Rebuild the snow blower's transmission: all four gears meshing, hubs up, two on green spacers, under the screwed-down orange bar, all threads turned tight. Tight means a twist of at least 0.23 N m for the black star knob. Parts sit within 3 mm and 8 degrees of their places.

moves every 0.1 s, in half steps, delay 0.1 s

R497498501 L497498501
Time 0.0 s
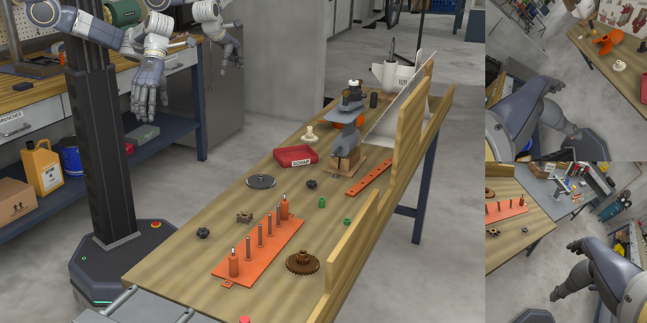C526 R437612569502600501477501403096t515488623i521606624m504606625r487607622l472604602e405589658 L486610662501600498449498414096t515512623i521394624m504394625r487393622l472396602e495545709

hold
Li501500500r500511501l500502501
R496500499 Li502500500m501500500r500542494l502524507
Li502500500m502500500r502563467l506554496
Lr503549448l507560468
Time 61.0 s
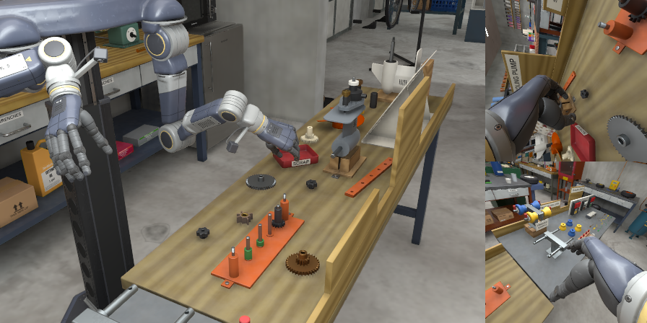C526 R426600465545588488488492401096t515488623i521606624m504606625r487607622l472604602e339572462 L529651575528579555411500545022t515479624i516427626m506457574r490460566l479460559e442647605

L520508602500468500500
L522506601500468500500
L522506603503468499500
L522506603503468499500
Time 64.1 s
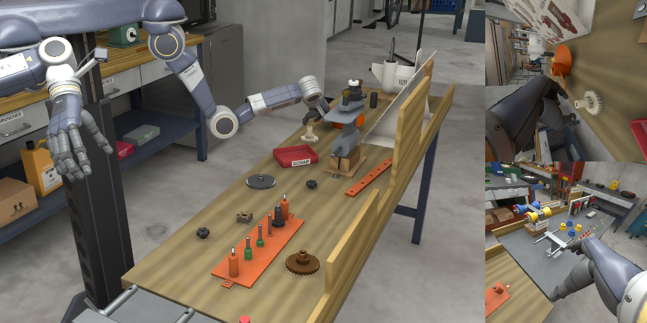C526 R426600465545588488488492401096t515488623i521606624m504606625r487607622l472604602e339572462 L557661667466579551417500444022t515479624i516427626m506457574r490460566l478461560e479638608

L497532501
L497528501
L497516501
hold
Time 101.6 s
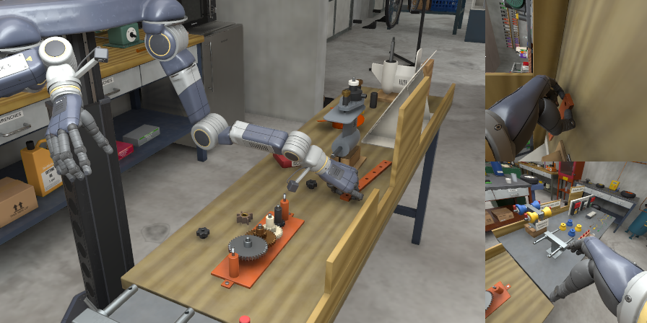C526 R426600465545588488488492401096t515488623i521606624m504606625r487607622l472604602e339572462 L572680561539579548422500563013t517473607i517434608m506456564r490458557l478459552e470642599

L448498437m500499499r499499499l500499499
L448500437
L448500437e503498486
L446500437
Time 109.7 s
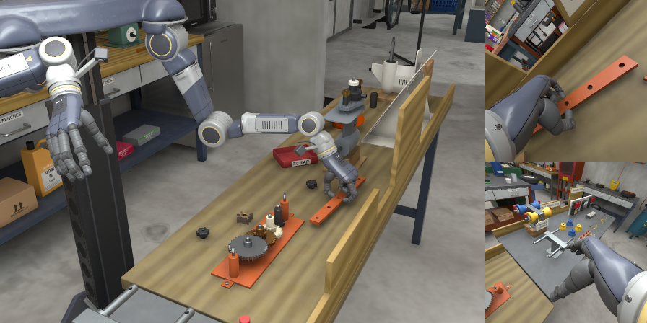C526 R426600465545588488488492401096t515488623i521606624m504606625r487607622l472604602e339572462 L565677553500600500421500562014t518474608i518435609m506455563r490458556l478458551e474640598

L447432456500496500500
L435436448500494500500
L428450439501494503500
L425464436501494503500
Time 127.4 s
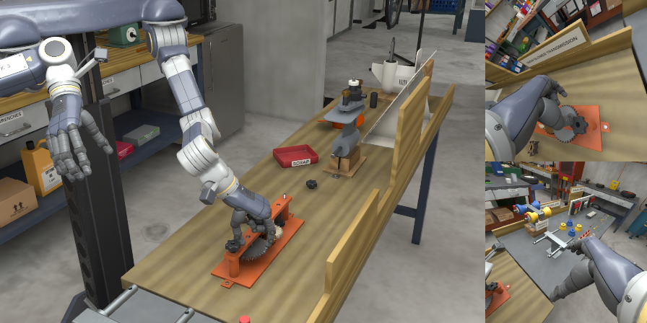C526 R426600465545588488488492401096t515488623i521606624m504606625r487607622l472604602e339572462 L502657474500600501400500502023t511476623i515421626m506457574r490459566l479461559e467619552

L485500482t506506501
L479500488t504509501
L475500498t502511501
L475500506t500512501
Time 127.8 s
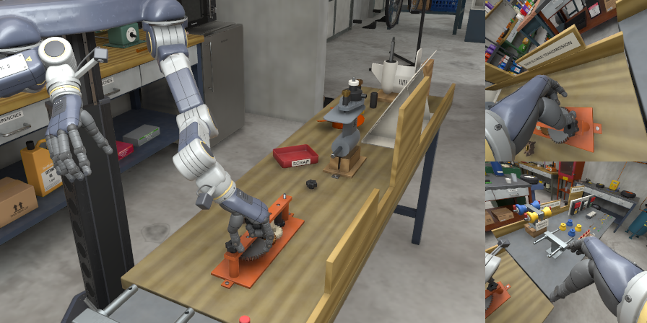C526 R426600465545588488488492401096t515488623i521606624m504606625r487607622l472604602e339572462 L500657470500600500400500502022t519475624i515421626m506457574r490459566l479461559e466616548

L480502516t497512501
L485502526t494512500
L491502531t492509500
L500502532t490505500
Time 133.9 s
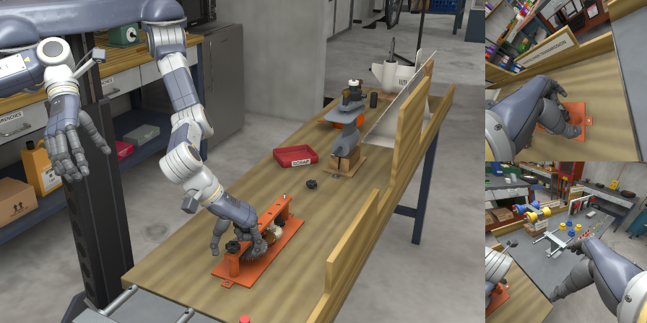C526 R425600464545588488488492401096t515488623i521606624m504606625r487607622l472604602e339572462 L493657468500600500400500502048t516501624i515421626m506457574r490459566l479461559e463616547

L492498525
Lt500497500
hold
hold
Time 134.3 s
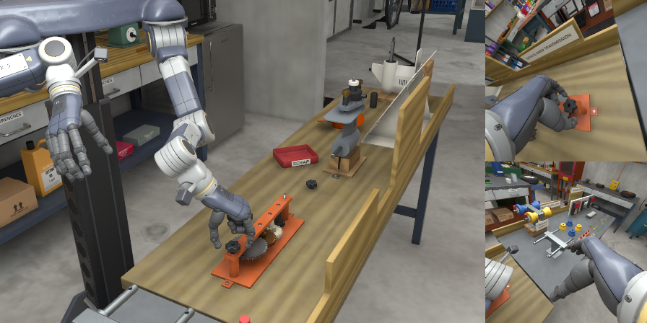C526 R426600465545588488488492401096t515488623i521606624m504606625r487607622l472604602e339572462 L491657473500600500400500502033t515486625i515421626m506457574r490459566l479461559e463621552

L499498502500488500500t500496500i500505500
L499498502500474500500t500496500
L499500502500460500500t500496500i500506500
L501500503500452500500t500496500i500506500
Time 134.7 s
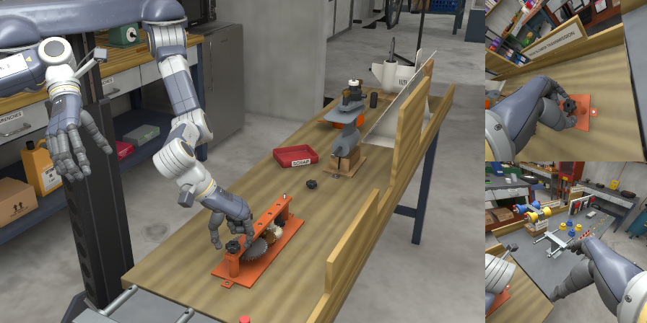C526 R426600465545588488488492401096t515488623i521606624m504606625r487607622l472604602e339572462 L491657473500600500400500492028t515483625i515424626m506457574r490459566l479461559e462619549

L501498503500458500500t500496500i500506500
L499498504500468500500t500496500i500506500
L499498504500482500500t500496500i500506500
Lt500495500i500506500
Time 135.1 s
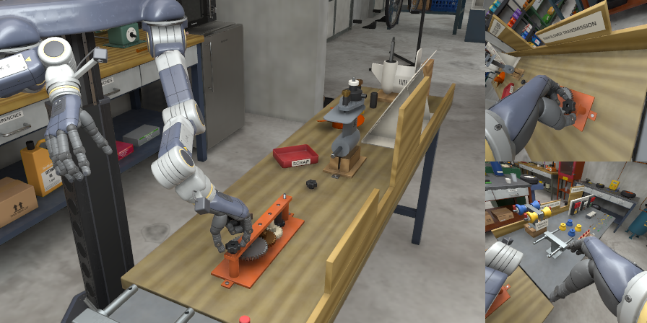C526 R426600465545588488488492401096t515488623i521606624m504606625r487607622l472604602e339572462 L491657473500600500408500462020t515479625i515431626m506457574r490459566l479461559e459609541

L501498504t499495500i500506500
Lt500495500i500501500
Lt500495500
Lt501488497i502516496m500500499r500500499l500500499
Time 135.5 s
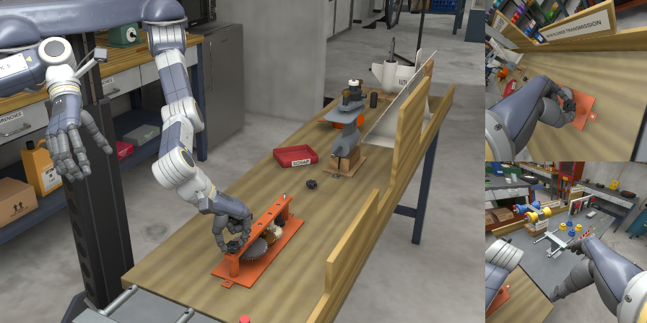C526 R426600465545588488488492401096t515488623i521606624m504606625r487607622l472604602e339572462 L491657473500600500409500459013t515473625i515434626m506457574r490459566l479461559e458608540

L501498504500502500500t502476491i505529489m500500497r500500497l500500497
L501498504498510499500t503467486i507538482
L499498504498518499500i507536482m500500497r500500497l501500497
L499498504500528500500t503466486i507536482m500500497r500500497
L499498502500536500500m500500497l501499498
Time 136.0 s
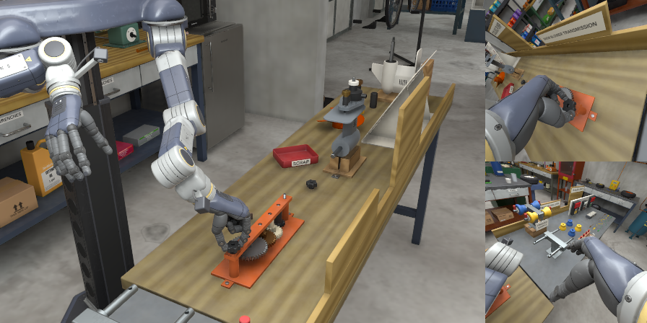C526 R426600465545588488488492401096t515488623i521606624m504606625r487607622l472604602e339572462 L491657473500600500406500466010t516472624i515436626m506457571r490459562l479460556e459611543

L499498502500540500500m500500497r500500497l500500498
L500498500500540500500
L501498498498530499500t496467486m500500497r500499497l500500498
L501498498497520501500
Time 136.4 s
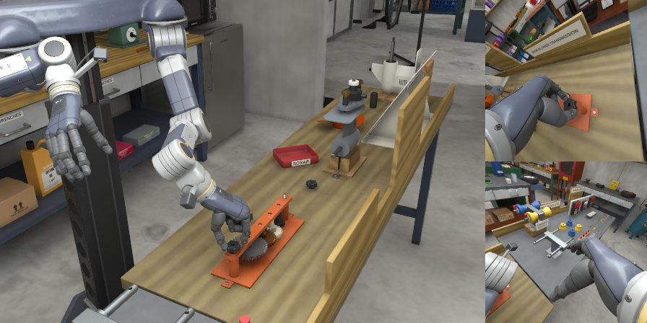C526 R426600465545588488488492401096t515488623i521606624m504606625r487607622l472604602e339572462 L491657474500600501400500494010t521471624i515436626m506456567r490460559l479460554e462619550

L499498497497516501500m500500497l500499498
L499498497500516500500t494467486m500499498r499499499
L499498497500516500500
L499498497498516499500
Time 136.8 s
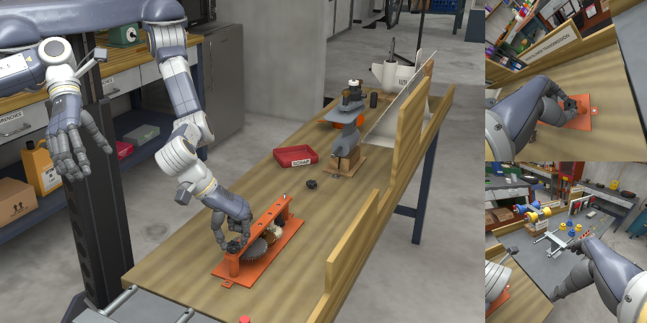C526 R426600465545588488488492401096t515488623i521606624m504606625r487607622l472604602e339572462 L491657474500600501400500506010t522471624i515436626m506456564r490458557l479459552e463622553

L498498499498516499500t493467486i507537482m500499499r500499499l500499499
L498498499497516501500
L499498497497516501500
L499498497500516500500e512504508
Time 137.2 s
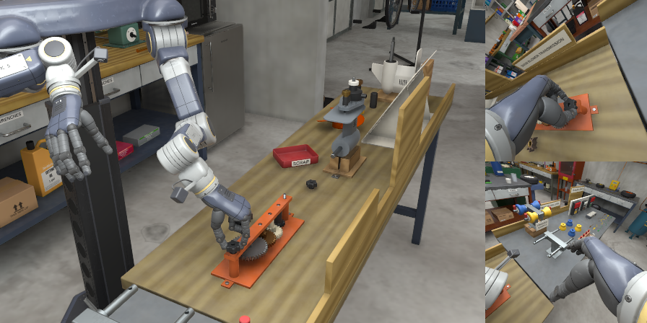C526 R426600465545588488488492401096t515488623i521606624m504606625r487607622l472604602e339572462 L491657474500600500401500516010t522471624i515436626m506455563r490457556l478458551e464624555

L499498497500516500500t491467485i507537481
L499498497497518501500
L498498499497528501500
L498498499500536500500
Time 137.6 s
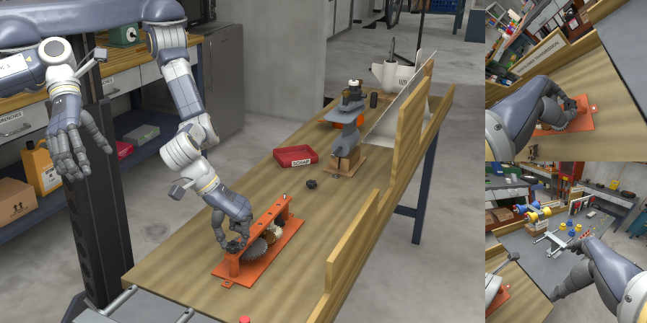C526 R426600465545588488488492401096t515488623i521606624m504606625r487607622l472604602e339573462 L491657474500600500404500527010t521471624i515436626m506455563r490457556l478458551e466626557

L499498497500532500500t489468486i507538481
L499498497497524501500
L496498499497518501500
L499498502500500500500t487468485i507538480
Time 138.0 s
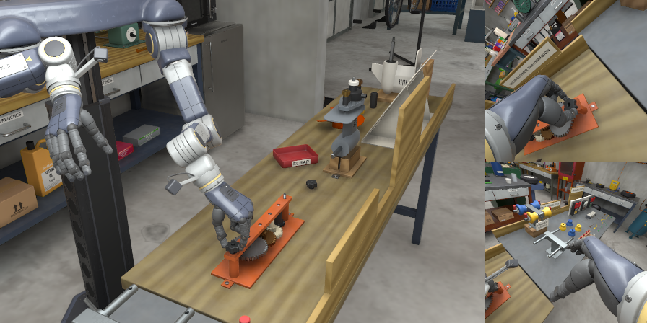C526 R426600465545588488488492401096t515488623i521606624m504606625r487607622l472604602e339573462 L491657474500600500411500545010t523471624i515436626m506455563r490457556l478458551e468628562

hold
hold
Lt486467485
hold
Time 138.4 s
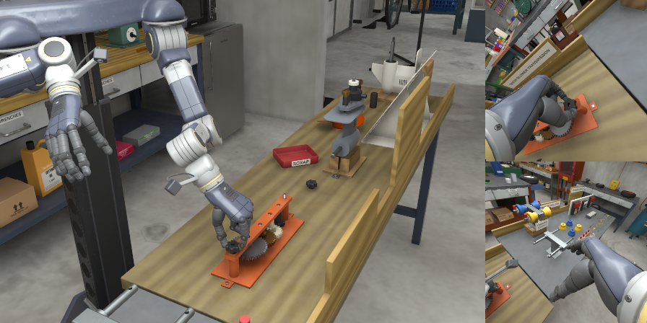C526 R426600465545588488488492401096t515488623i521606624m504606625r487607622l472604602e339573462 L491657474501600501410500544010t522471624i515436626m506455563r490457556l478458551e468628561

Lt491470488i506535483
Lt494487496i503517495
L499498502500502500500t500501500i500499500
Lt500502500i500498500
Lt499502500i500497500
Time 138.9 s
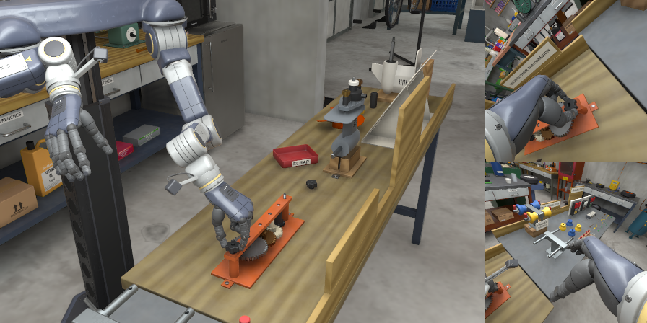C526 R426600465545588488488492401096t515488623i521606624m504606625r487607622l472604602e339573462 L491657474501600501410500544013t523472624i515435626m506455563r490457556l478458551e468628561

L501488503t499503500i500497500
L502470505t496509500i500491499m500500502r500502502l500501501
L510450520497498501500t493515500i500486499m500503505r500502506l501502505
L521440543495492502500t494509500i500491499m500500506r500500505l500501504
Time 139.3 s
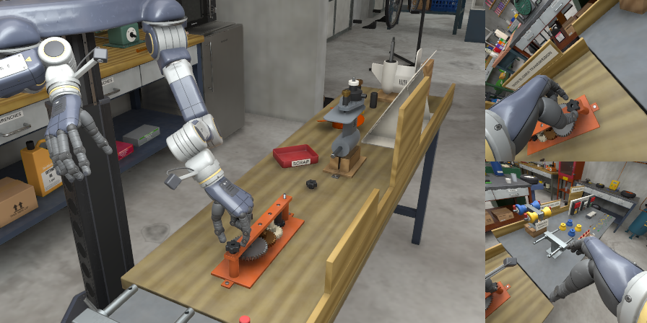C526 R426600465545588488488492401096t515488623i521606624m504606625r487607622l472604602e339573462 L491653474501600500410500544022t521479624i515428626m506455564r490459557l478459551e468628561

L534452567492488504500m500500506r500500503l500500504
L545474585492486504500i500501500m500500506r500500502l501501504
L550494593492484504500t499499500m500501505r500500502l501501504
L552508596492484504500r500500502
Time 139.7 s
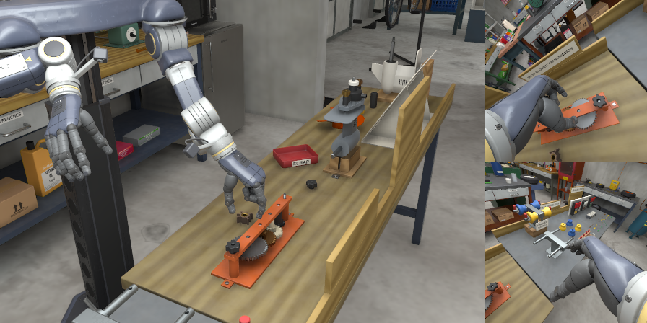C526 R426600465545588488488492401096t515488623i521606624m504606625r487607622l472604602e339573462 L500644489498600494407501536032t516485624i515421625m506456572r490459562l479461557e470632568

L550516595492486504500r500500502
L550516595493484502500r500500502l500500501
L550516595493484502500
L550516595491484501500r500501501
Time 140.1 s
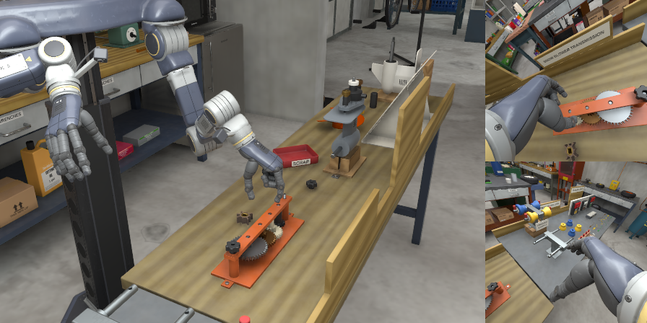C526 R426600465545588488488492401096t515488623i521606624m504606625r487607622l472604602e339573462 L511647510497599488403500524031t515485624i515422625m506457574r490459565l479461560e467640583

L550516593491486501500r500501501
L550516593491486501500
L550516595491484501500
L550516595491484501500
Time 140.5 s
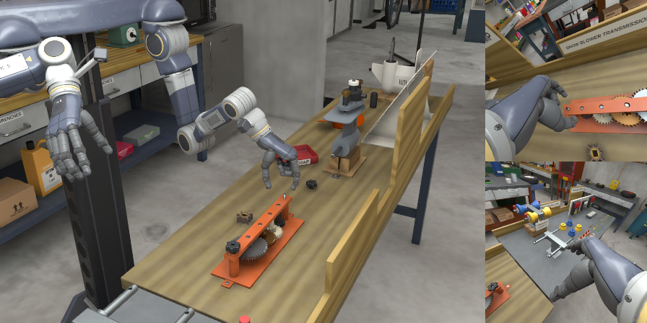C526 R426600465545588488488492401096t515488623i521606624m504606625r487607622l472604602e339573462 L522651531498598480401500513031t515485624i515422625m506457574r490460566l479461560e459645595

L550516593491484501500
L548516593492484499500
L548516595492484499500
L550514595492484499500
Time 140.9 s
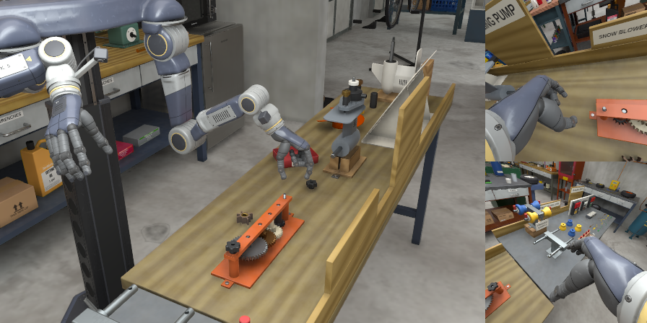C526 R426600465545588488488492401096t515488623i521606624m504606625r487607622l472604602e339573462 L533655551500596473400500501031t515485624i515422625m506457574r490460566l479461560e451647601

L548516595492486499500
L547520592492486499500
L539530577494486500500
L528544554496490499500
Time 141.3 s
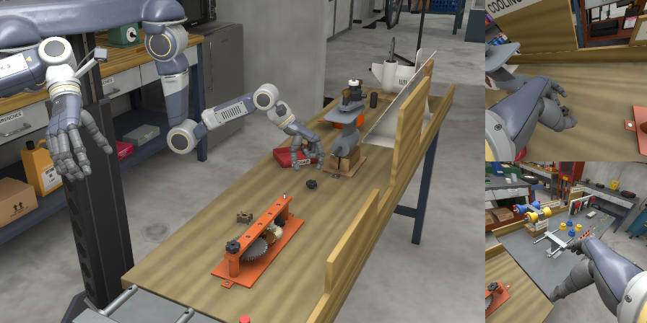C526 R426600465545588488488492401096t515488623i521606624m504606625r487607622l472604602e339573462 L544659572503594467401500489031t515485624i515422625m506457574r490460566l479461560e449647603

L515544531
L504532512498498499500
L501518504
L497510501
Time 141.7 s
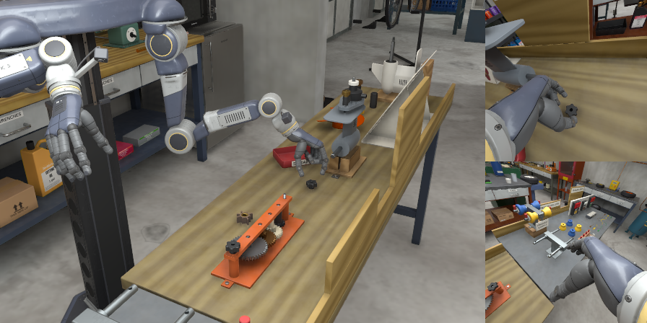C526 R426600465545588488488492401096t515488623i521606624m504606625r487607622l472604602e339573462 L547668577505594466401500486031t515485624i515422625m506457574r490460566l479461560e447648604

hold
hold
L499500502
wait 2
L499514502500502500500
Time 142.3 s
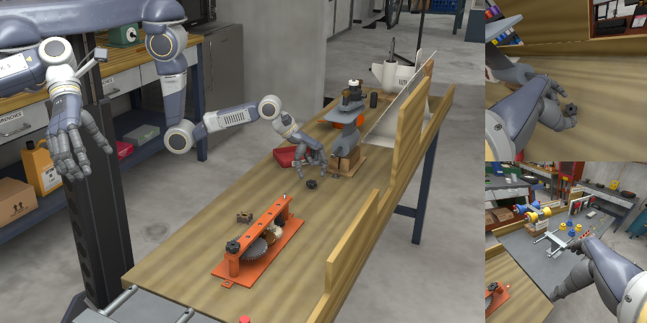C526 R426600465545588488488492401096t515488623i521606624m504606625r487607622l472604602e339573462 L547669577505594466401500486031t515485624i515422625m506457574r490460566l479461560e446648604

L500528500500506500500
L500530500
L499526502
L497516501
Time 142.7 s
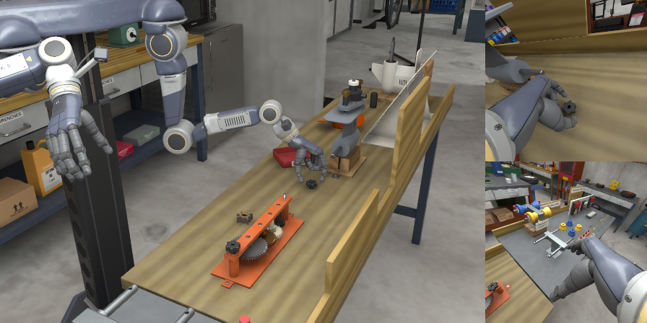C526 R426600465545588488488492401096t515488623i521606624m504606625r487607622l472604602e339573462 L547673577504594466401500489031t515485624i515422625m506457574r490460566l479461560e445648604

hold
hold
hold
Lt500495500i501505500
hold
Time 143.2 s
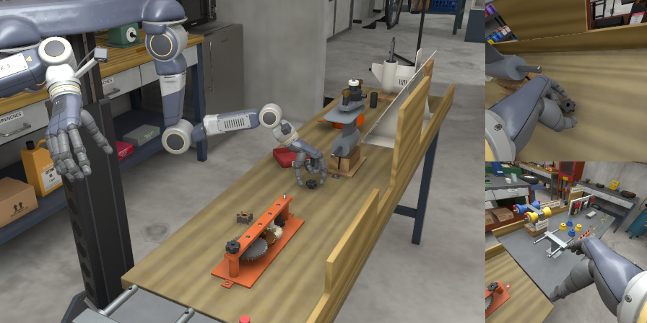C526 R426600465545588488488492401096t515488623i521606624m504606625r487607622l472604602e339573462 L547675577504594466401500489031t515485624i515422625m506457574r490460566l479461560e444648604

Li500505500
Lt500496500i500504500
Li500504500
Lt500496500i500504500
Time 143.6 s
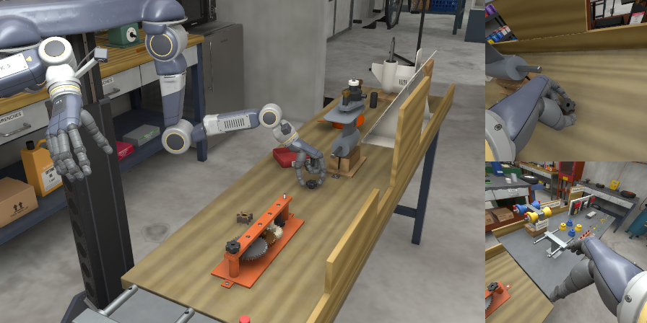C526 R426600465545588488488492401096t515488623i521606624m504606625r487607622l472604602e339573462 L547675577504594466401500489022t516480624i515428625m506457574r490460566l479461560e444648604

Lt500496500i500504500
Lt500496500i500504500
Lt500496500i500504500
Lt500496500i500505500
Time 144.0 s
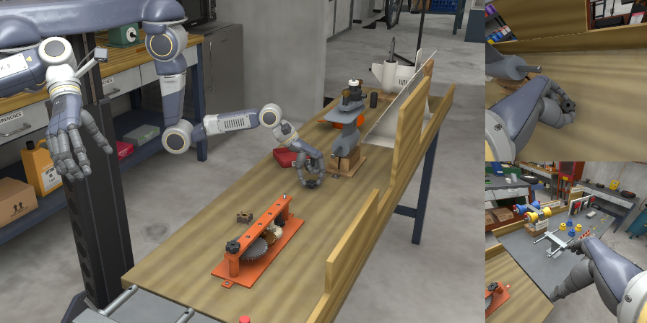C526 R426600465545588488488492401096t515488623i521606624m504606625r487607622l472604602e339573462 L547675577504594466401500489015t516475624i515433625m506457574r490460566l479461560e444648604

Lt500498499i500502499
L499500502t500494498i501506498m500500498r500500498l500500498
Lt500491498i501509498m500500497r500500497l501500497
Lt500491498i501509498m500500497r500500497
Lt500491498i501509498m500500497r500500497l501499497
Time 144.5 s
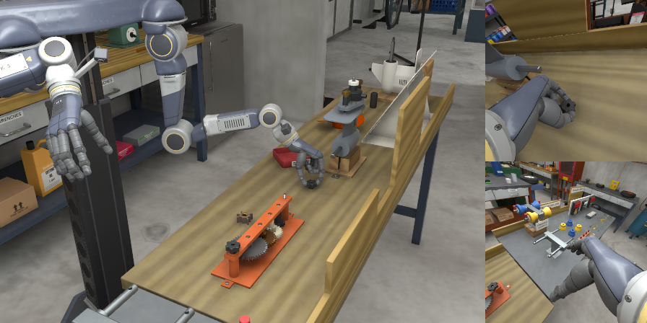C526 R426600465545588488488492401096t515488623i521606624m504606625r487607622l472604602e339573462 L547676577504594466401500489013t515473624i516434625m506456572r490460564l479461558e444648604

Lt501490498i501509498m500500497r500500497
Lt501493498i501507498m500500497r500500497l500500498
Lm500500497r500500497l500500498
Lm500500497l500500498
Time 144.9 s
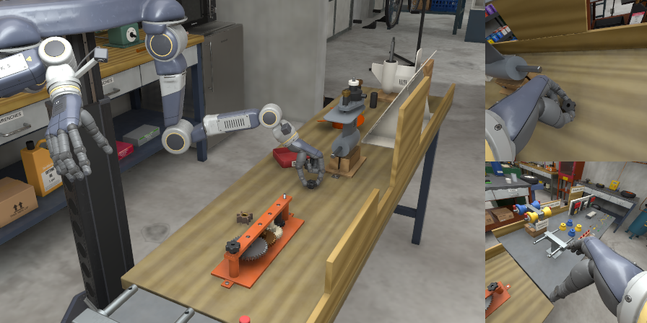C526 R426600465545588488488492401096t515488623i521606624m504606625r487607622l472604602e339573462 L547676577504594466401500489012t515473624i515435625m507456568r490460560l479460555e444648604

L499490502m500500497r500499498l500499498
L498474499
L492460487t500492499m500499498l500499499
L480450466r499499499
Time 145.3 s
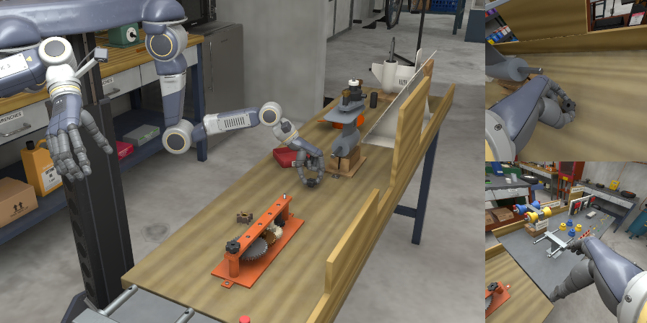C526 R426600465545588488488492401096t515488623i521606624m504606625r487607622l472604602e339573462 L547673577504594466401500489013t516473624i515435625m507456565r490459558l479459552e445648604

L469448443
L460456427500498500500
L454462419t501492498i501508498r500499499
L455462417500498500500t501490498i501510498l500500499
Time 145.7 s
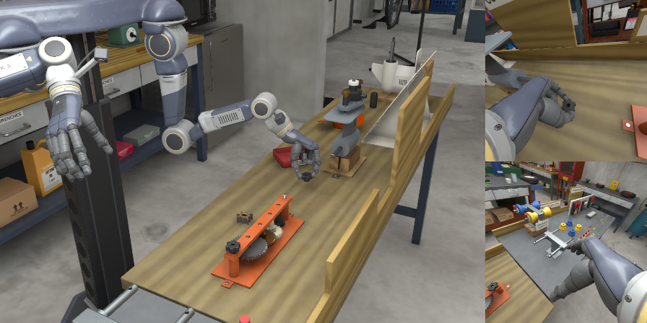C526 R426600465545588488488492401096t515488623i521606624m504606625r487607622l472604602e339573462 L541663565505594466401500488013t515473624i515435625m507455563r490458557l478459552e445648604

L455462417t501488497i501511497r500499499
L455464417t502486496i502513496e532496492
L457464422500498500500t501485496i502515496m500500499
L462468432t502484495i503516495
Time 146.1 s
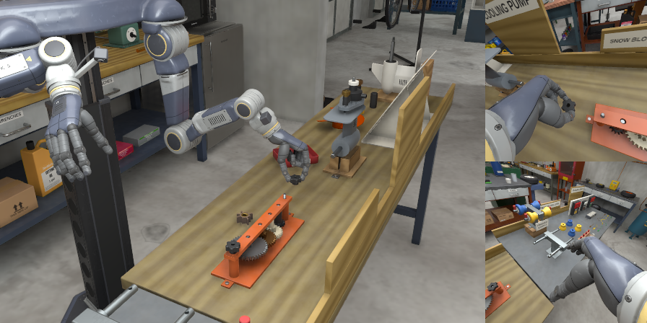C526 R426600465545588488488492401096t515488623i521606624m504606625r487607622l472604602e339573462 L531654546505594466401501487012t515472624i515435625m507455563r490458556l478459551e449647603

L468478445t501484495
L479494463499500502500
L486504478t501487497i502514496l500499500
L494510492t501492498i501509497
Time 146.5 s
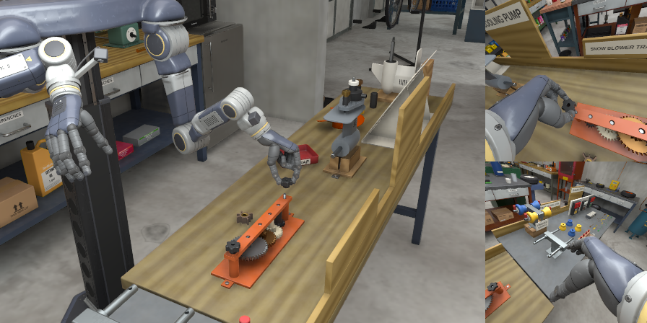C526 R426600465545588488488492401096t515488623i521606624m504606625r487607622l472604602e339573462 L524650533505594466401500486012t516472624i516435625m507455562r490457556l478459551e455646599

L498510499t500494499i500507498
L499506502m500500501l501500500
L499502502
L499502502
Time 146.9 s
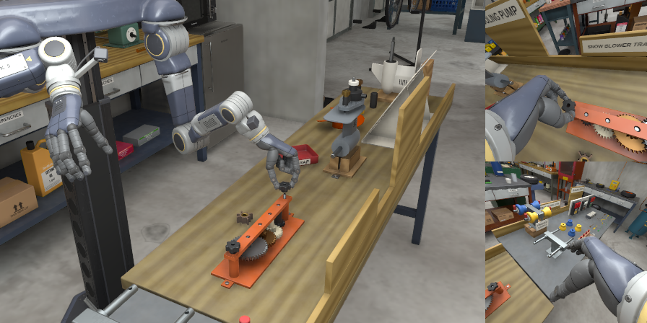C526 R426600465545588488488492401096t515488623i521606624m504606625r487607622l472604602e339573462 L523652532505594466401500486013t515473624i515435625m507455563r490457556l478458551e454646599

hold
hold
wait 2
L501504503
L501510503
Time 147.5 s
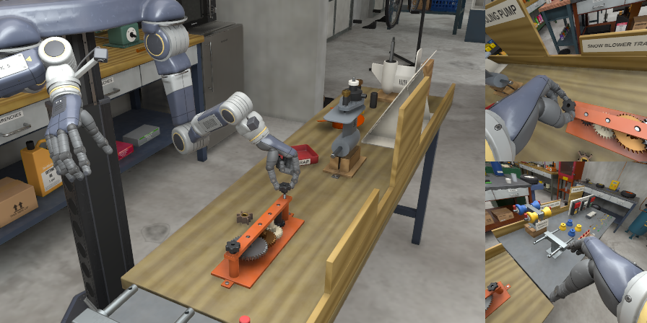C526 R426600465545588488488492401096t515488623i521606624m504606625r487607622l472604602e339573462 L523652532505594466401500486013t515473624i515435625m507455563r490457556l478458551e454646599

L501514503
L501512503
L499512502
L499512504
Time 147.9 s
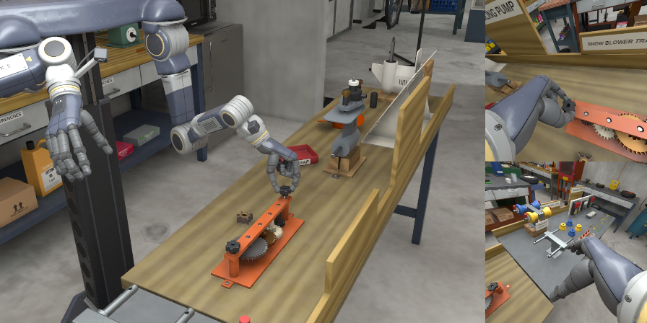C526 R426600465545588488488492401096t515488623i521606624m504606625r487607622l472604602e339573462 L524655532505594466401500486013t515473624i515435625m507455563r490457556l478458551e453647600

hold
L499500502
Lt500492498i501506499
hold
Lt500494499i501505499
Lt500498500i500502500
L501500503500498500500t500501500i500499500
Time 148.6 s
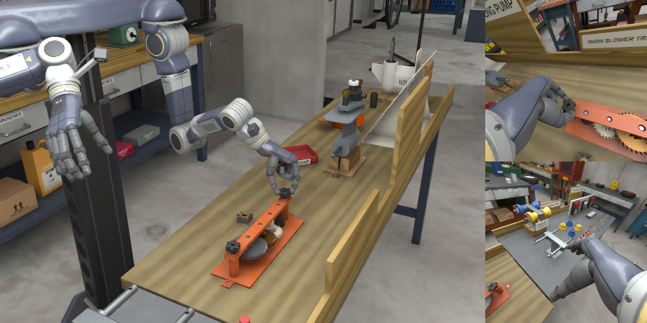C526 R426600465545588488488492401096t515488623i521606624m504606625r487607622l472604602e339573462 L524657532505594466401500486013t515473624i515434625m507455563r490457556l478458551e452647600

Lt500502500i500498500
Lt500503500i500497500
L500500500504502499500t500504500i500496500
L500500500508502501500t500511500i500489500m500501505r500500503l501502502
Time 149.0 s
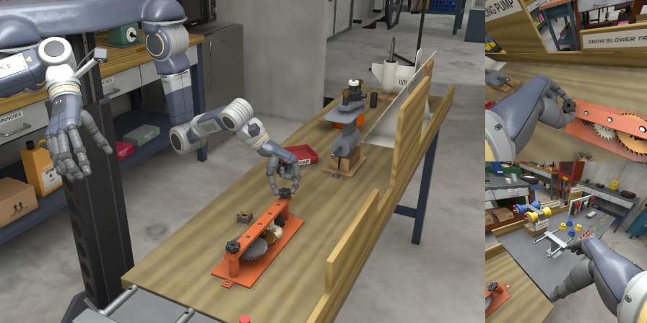C526 R426600465545588488488492401096t515488623i521606624m504606625r487607622l472604602e339573462 L524657532505594467401500485017t515476625i515432625m507455563r490457556l478458551e452647600

L498498499514500503500m500500506r500501504l500501503
L499498497520500503500t500506500i500493500m500500506r500502507l501502505
L499498496524500504500m500500506r500501504l500501503
L499498496526500505500r500499503
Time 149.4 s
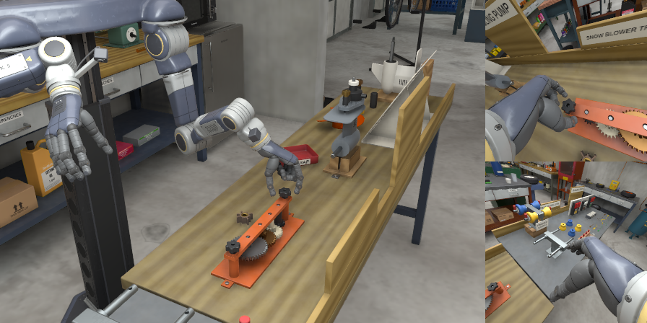C526 R426600465545588488488492401096t515488623i521606624m504606625r487607622l472604602e339573462 L524657532503598479401500486032t515485625i515421625m507456570r490459562l479460555e456646597

L499498497527500503500r500500502l500500502
L498498499522500503500r500500502
L498498499514500503500m499500501
L500498500510500501500r500501501l500500502
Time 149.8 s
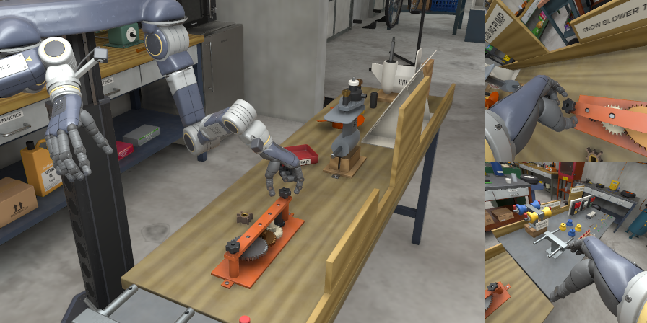C526 R426600465545588488488492401096t515488623i521606624m504606625r487607622l472604602e339573462 L524657531500600496401500485032t515486625i515421626m507456573r490459564l478460558e464643591

Lr500501501
Lr500501501
hold
L499500502
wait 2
L499500502
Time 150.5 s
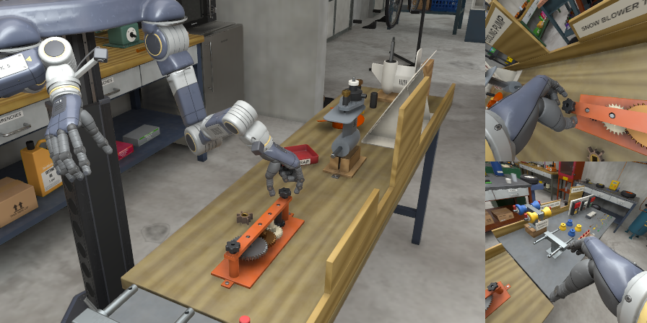C526 R426600465545588488488492401096t515488623i521606624m504606625r487607622l472604602e339573462 L524657531500600500401500485032t515486625i515421626m506456574r490460566l478460559e465642589

hold
hold
L499500502
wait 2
L517500506
L533500509
L526498515
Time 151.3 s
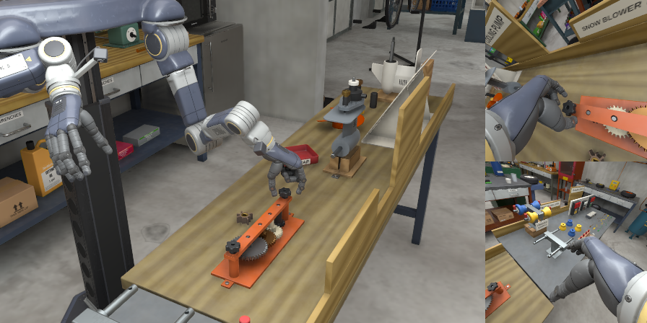C526 R426600465545588488488492401096t515488623i521606624m504606625r487607622l472604602e339573462 L526657532500600500401500485032t515486625i515421626m506456574r490460566l478460559e465642589

L514498522
L513500524
L519500519t497492500
L521500512t497489499
